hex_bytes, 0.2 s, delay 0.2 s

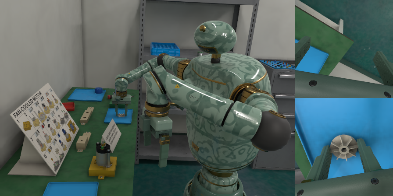R -131 651 1523, 1 100 0, -100 1 -8, 45. L 40 403 675, 0 100 0, 34 0 -94, 110. Base. Camera 672, 2 33 94, 100 -5 0

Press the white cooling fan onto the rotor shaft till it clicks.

8117FC587800800800AEB800800800800800800000800800800
